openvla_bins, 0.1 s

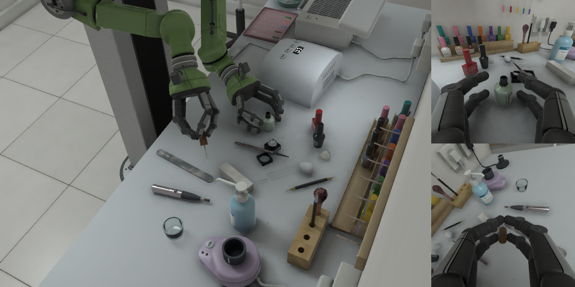R -39 -25 1053, 20 98 -3, -94 21 27, 0, tips 19 -4 146, 18 9 146, -18 13 147, -18 -15 147. L 136 -63 1169, 56 73 -39, -83 46 -32, 49, tips 19 32 147, 18 -33 146, -18 -33 146, -18 33 146. Camera 1619, -8 -67 -74

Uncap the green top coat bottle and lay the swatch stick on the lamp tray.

128 128 128 128 128 128 0 128 128 128 128 128 128 128 128 128 128 128 128 129 128 126 134 125 131 100 128 128 128 128 128 128 128 128 128 128 128 128
